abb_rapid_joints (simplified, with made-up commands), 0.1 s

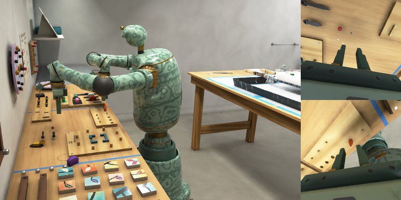R joints 110 -2 -85 108 -120 114 93, 339 79 98, 0 0 -100, -33 -94 0, 31. L joints 105 48 -83 91 131 -120 96, 567 280 93, 1 0 -100, 19 -98 0, 30. Torso joints 216. Base. Camera 303 1677 557, -14 -95 -28, -99 14 3
T_ROB_R: MoveAbsJ [109.6,-2.0,-84.5,108.3,-120.3,113.7,92.7], v10, fine, tool0;
T_ROB_R: g_MoveTo 31.0;
T_ROB_L: MoveAbsJ [105.0,47.9,-83.0,91.1,131.4,-120.4,95.6], v10, fine, tool0;
T_ROB_L: g_MoveTo 29.7;
Set_torso [215.8];
Set_base [0.0,0.0,0.0];

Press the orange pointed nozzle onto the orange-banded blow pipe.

T_ROB_R: MoveAbsJ [108.9,-2.2,-84.9,108.5,-120.8,113.1,93.2], v60, fine, tool0;
T_ROB_L: MoveAbsJ [105.0,47.9,-82.9,91.2,131.3,-120.3,95.6], v10, fine, tool0;
Set_base [-0.1,0.1,0.0];
